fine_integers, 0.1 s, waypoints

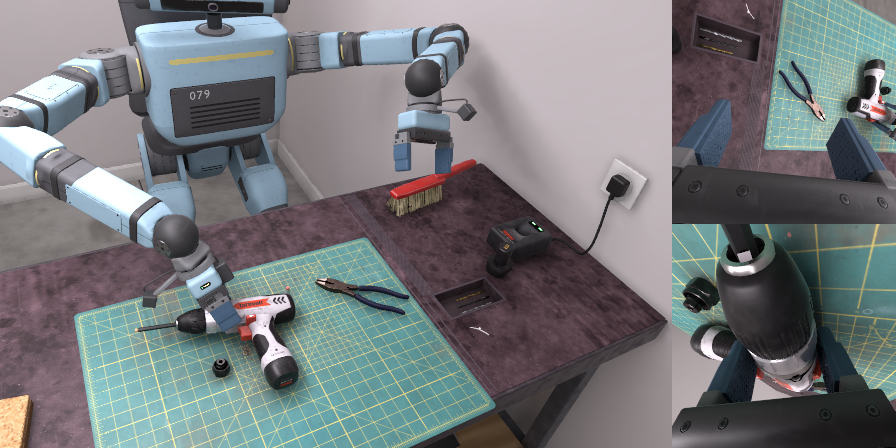R 799 -210 943, 42 34 -84, -90 10 -42, 60. L 747 217 1141, 59 -22 -77, -2 -96 27, 94. Camera 1441 -378 1712, -66 39 -64, 44 89 9
79853,-21005,94271,-18010,18356,-759,6004,74663,21722,114132,27335,968,9013,9400

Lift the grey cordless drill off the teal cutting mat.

78500,-21955,94523,-18380,17949,-597,5002,74588,21740,114182,27411,988,8824,9400
